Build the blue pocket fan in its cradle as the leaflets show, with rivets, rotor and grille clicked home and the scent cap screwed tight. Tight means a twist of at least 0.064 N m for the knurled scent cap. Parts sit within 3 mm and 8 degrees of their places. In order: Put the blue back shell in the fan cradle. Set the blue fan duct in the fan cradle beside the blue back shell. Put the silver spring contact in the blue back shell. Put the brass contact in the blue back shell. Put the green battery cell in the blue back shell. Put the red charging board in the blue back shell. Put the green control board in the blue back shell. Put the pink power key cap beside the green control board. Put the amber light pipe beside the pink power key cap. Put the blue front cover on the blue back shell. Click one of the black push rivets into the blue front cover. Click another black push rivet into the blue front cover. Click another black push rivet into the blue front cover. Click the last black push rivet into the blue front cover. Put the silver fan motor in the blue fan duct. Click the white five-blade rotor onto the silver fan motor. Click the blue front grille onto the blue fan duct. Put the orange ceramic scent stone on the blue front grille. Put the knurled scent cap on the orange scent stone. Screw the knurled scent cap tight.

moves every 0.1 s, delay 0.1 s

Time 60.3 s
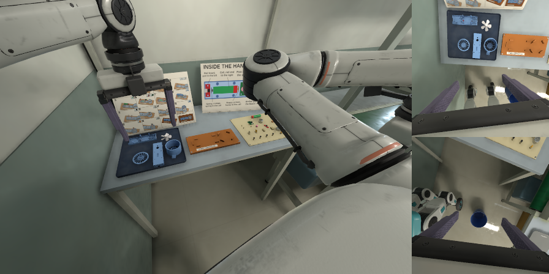C543 R601582305500600500587500549128e530525326 L457567330500600500587500549128e424511263 E471542

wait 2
R500499500
R501498501500499499500
R503497501500498498500
R504495501500498497500e498504500
R504494502501497496500e499507500
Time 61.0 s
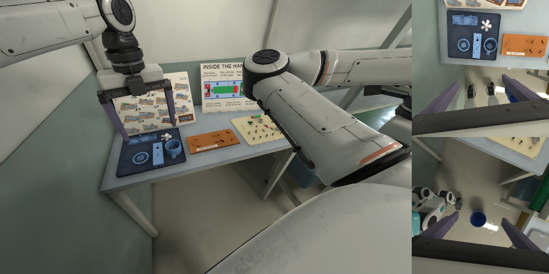C543 R602581305501600500587499550128e529525326 L457567330500600500587500549128e424511263 E471542

R505493503501496496500e498505500
R506491503500496495500e497506500
R506489504500496494500e496506499
R506488505501495493500e495509499
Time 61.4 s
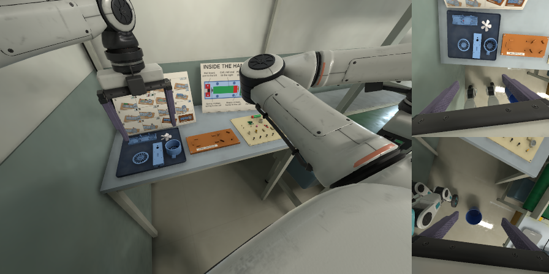C543 R604578306508600501584493554128e528528326 L457567330500600500587500549128e424511263 E471542

R506487505500494493500e495509499
R506485506500493492500e495510499
R506483507500492491500e495509498
R505482508500491491500e493510498
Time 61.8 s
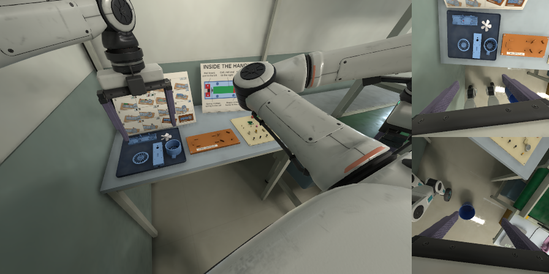C543 R607572309519598503577483562128e526532325 L457567330500600500587500549128e424511263 E471542

R504481509500490490500e493513498
R503479510499489489500e494514498
R501478511499489489500e493514497
R499477513499488489500e492515497
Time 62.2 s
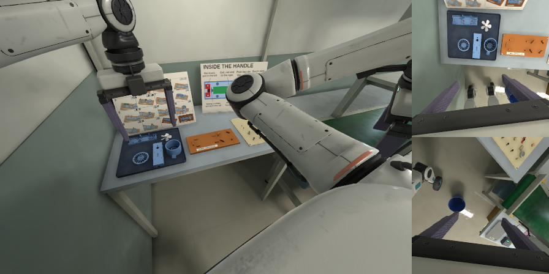C543 R608563312533594506563473573128e523537324 L457567330500600500587500549128e424511263 E471542

R497476514498487488500e493515496
R495475515497486487500e491517495
R491475516497485486500e492519494
R488475517497484486500e492520494
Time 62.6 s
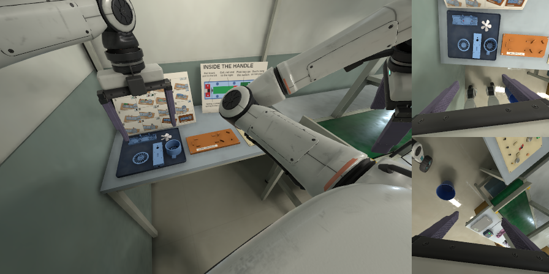C543 R607552319549587512541465584128e519544323 L457567330500600500587500549128e424511263 E471542

R484475518496483485500e492519492
R480476519495482485500e491520491
R476477520494481484500e492521490
R473479520493480484500e493521490
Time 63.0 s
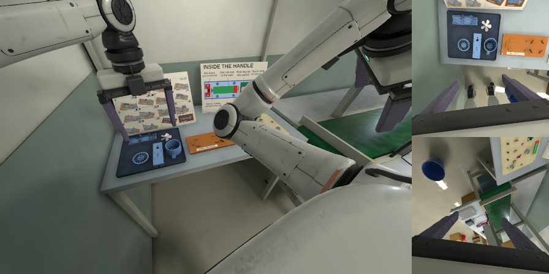C543 R600541327563574521510465593128e515553319 L457567330500600500587500549128e424511263 E471542

R469480520492480483500e493521489
R464481519492480482500e493522487
R460483519491480482500e494522487
R458485519490480481500e496522487
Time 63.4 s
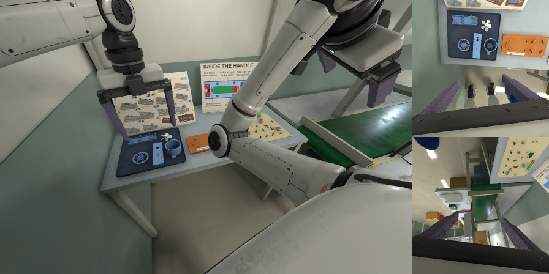C543 R586532335573559535473479594128e512563314 L457567330500600500587500549128e424511263 E471542

R455486518489481479500e498522487
R452487517490483477500e501522487
R451488516491484476500e504522489
R451488515493486476500e508520493
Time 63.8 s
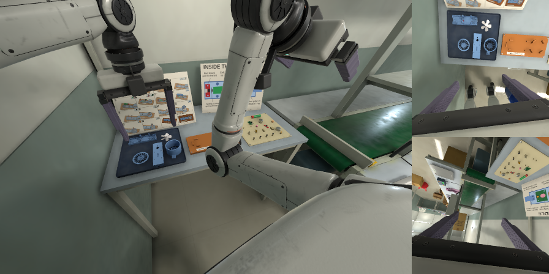C543 R566526343578541548445507583128e511573308 L457567330500600500587500549128e424511263 E471542

R452487513496488475500e512517496
R454487511499489475500e518516500
R456488510504490477500e524514505
R459489508508490478500e531511510
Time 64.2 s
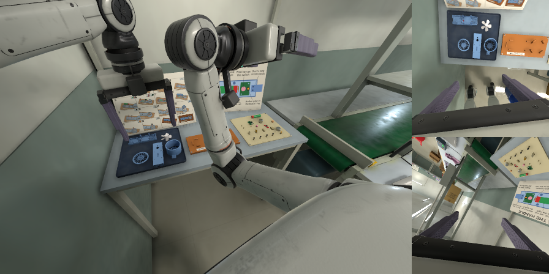C543 R544520349578514561438536570128e517581306 L457567330500600500587500549128e424511263 E471542

R464490507510489478500e539508514
R472493506511490479500e546505516
R482497505512493480500e550503515
R493500505511496481500e554502512
